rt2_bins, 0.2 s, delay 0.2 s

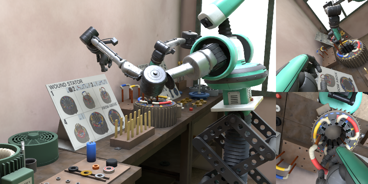R 487 -21 989, 87 -32 -37, -36 10 -93, 0, tips 18 35 106, 19 56 108, 7 44 63, -10 42 56, -22 42 51. L 513 313 1061, 6 -28 -96, -16 94 -29, 13, tips 18 -27 106, 17 -67 108, 6 -43 74, -10 -40 66, -22 -39 60. Base. Camera -332 1619 1250, 46 -87 -18, -88 -47 1

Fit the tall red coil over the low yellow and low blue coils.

0 128 128 128 128 128 128 255 128 128 128 128 128 128 128 128 128 128 128 128 128 128 128 128 128 128 128 128 128 221 128 128 128 128 128 128 128 128 128 128 128 128 128 128 128 128 128 128
